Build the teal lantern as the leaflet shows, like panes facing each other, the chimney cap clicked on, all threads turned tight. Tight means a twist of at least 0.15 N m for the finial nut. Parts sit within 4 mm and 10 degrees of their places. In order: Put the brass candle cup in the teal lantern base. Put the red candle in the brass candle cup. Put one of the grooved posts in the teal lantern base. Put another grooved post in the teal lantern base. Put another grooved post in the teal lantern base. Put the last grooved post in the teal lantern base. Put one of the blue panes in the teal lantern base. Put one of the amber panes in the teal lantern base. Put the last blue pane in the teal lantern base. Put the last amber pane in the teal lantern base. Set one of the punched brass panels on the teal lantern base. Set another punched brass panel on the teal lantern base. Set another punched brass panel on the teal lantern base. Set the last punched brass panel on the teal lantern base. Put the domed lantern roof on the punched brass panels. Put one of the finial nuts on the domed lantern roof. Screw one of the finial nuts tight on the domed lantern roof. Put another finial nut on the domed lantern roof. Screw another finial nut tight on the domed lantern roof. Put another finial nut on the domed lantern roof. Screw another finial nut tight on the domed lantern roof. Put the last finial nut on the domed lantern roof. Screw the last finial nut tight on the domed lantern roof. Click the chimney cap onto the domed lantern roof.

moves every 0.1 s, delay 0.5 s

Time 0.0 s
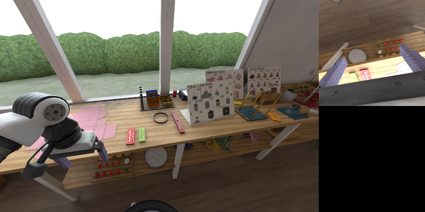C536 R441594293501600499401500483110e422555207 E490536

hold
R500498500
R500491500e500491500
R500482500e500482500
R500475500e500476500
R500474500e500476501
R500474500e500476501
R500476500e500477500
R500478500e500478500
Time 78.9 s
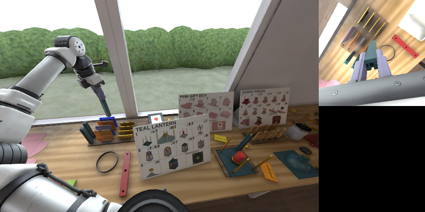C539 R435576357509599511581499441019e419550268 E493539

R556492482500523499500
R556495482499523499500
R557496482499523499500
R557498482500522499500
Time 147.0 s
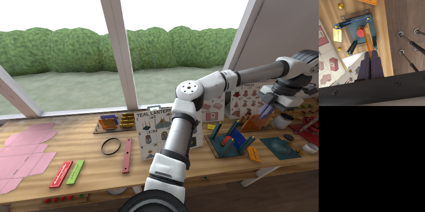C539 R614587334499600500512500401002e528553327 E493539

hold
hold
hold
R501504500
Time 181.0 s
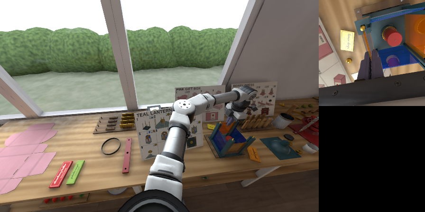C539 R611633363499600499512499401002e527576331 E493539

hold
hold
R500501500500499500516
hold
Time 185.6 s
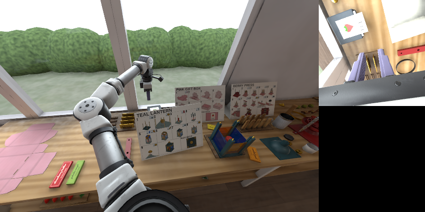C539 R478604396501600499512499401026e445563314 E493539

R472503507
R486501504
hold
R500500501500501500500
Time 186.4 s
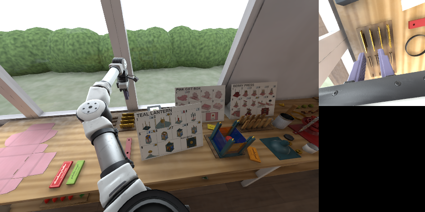C539 R445609404501600499512499401026e447565316 E493539

B508506500
B518514500
B527520500
B527520500
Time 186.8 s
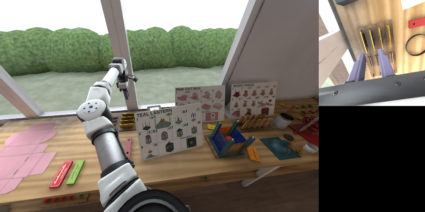C539 R445609404501600499511499401026e447565316 E493539

B517513500
hold
hold
hold
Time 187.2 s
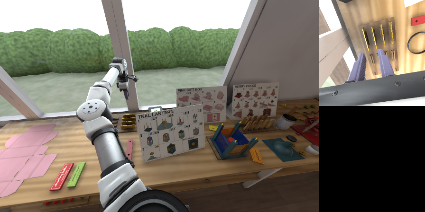C539 R445608405501600499511499401026e448565315 E493539

hold
hold
hold
hold
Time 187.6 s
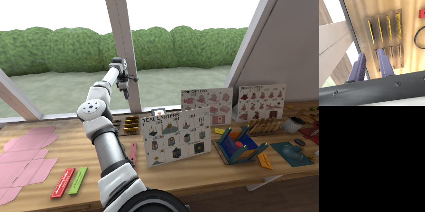C539 R445608404501600499511499401026e447565317 E493539

hold
R500502500
R500510500
R499521500
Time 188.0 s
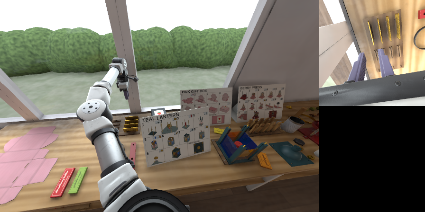C539 R445609404501600499511499401026e447565316 E493539

R499535501
R499544501
R499549501
R500550501
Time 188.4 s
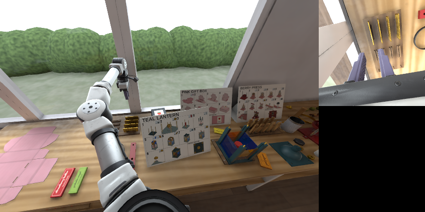C539 R445610404501600499511499401026e446566316 E493539

R500549501
R499545500
R499535500
R500524500
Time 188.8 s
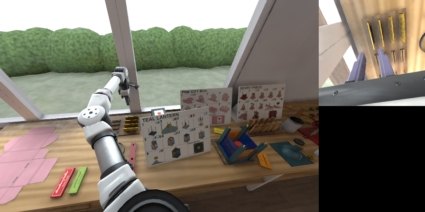C539 R445624405501600499511499401026e445571315 E493539

R500512500
hold
hold
hold
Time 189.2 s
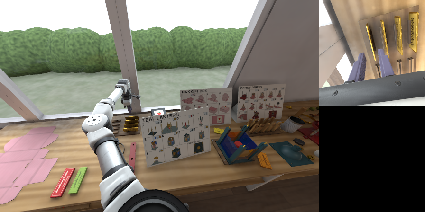C539 R445644405501600499511498401026e444581315 E493539

R500500500
hold
hold
R501500499
hold
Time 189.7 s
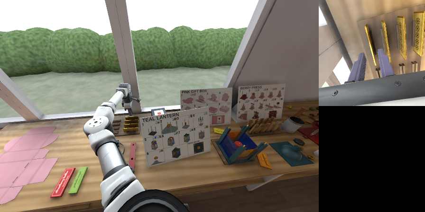C539 R445648405501600499511499401026e444585315 E493539

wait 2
R499509501502500501496
R499518501503500501500
R499523500503500500500
R500523500502500500500
R500521500
R500517500
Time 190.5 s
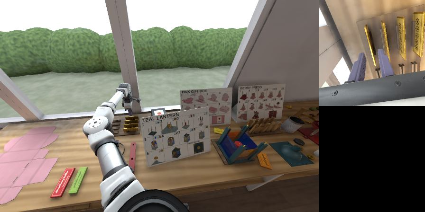C539 R445649404501600499511499401026e443585315 E493539

R499511500
hold
hold
R501499500500500500478
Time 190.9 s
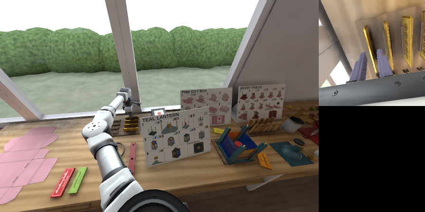C539 R445658404500600503511503401022e442590313 E493539

hold
hold
hold
hold
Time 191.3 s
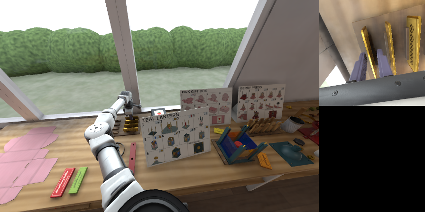C539 R444662404500600503511503401022e442591314 E493539

hold
hold
hold
R500488500
R500475500
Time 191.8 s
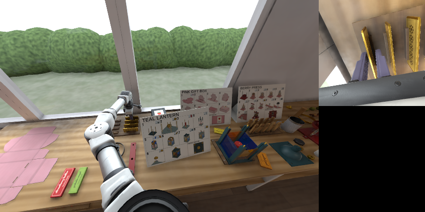C539 R445662404500600503512503401010e442591314 E493539

R500460500
R501452499
R504446498
R510446496500501500500
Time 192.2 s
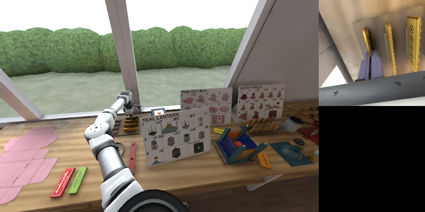C539 R445660404500600503512503401002e442590313 E493539

R519450492500505500500
R529455488500509500500
R537462484499512500500
R543469482499513500500
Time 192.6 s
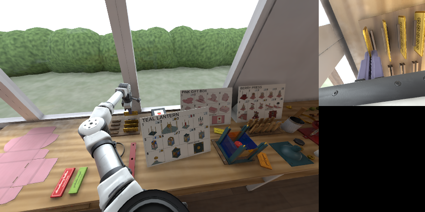C539 R445644404500600503512503401002e441584313 E493539

R546474481499514500500
R547475480499514500500e501491499
R547476480500514500500
R547476480500513500500
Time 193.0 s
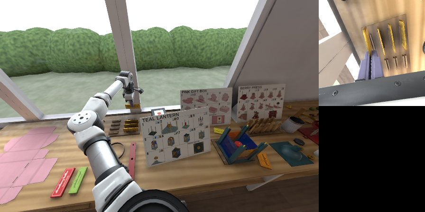C539 R454624401500600503503503400002e439573311 E493539

R548476480499513499500
R548476480499513499500
R548476480499514500500
R547477480499514500500
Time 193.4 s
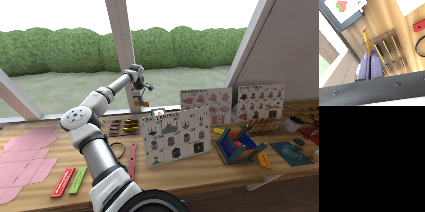C539 R473613393500600503483503402002e438567309 E493539

R549479480500514500500
R549482479500514500500
R550487478499514500500
R551491478499513500500
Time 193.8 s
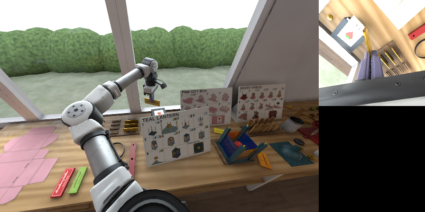C539 R492602384501600502465503406002e441562310 E493539

R552495478499513500500
R552498478500514500500
R552499478500514500500
R552500478500513500500
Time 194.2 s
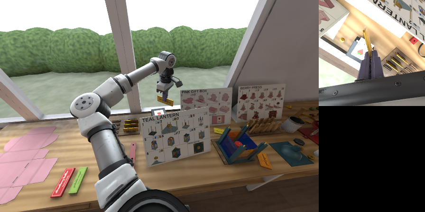C539 R515594375501600502444502417002e450556316 E493539

R552500478499513500500
R552500477499514500500
R552501477499514500500
R552504478500513500500
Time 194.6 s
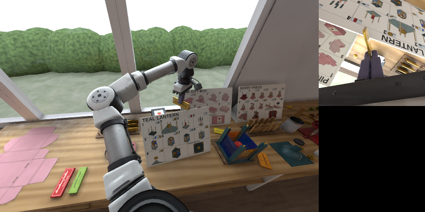C539 R534592367500600501431501428002e458555320 E493539

R551508479500513500500
R550511478500514499500
R549516478499514499500
R548520479499514500500
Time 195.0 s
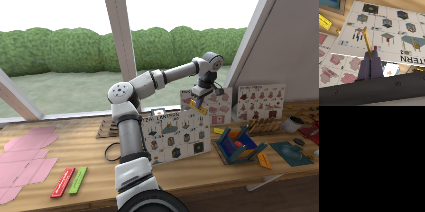C539 R556592358500600500418500443002e472554326 E493539

R547523481500513500500
R546525481500513500500
R544526481500513500500
R540525482500512500500
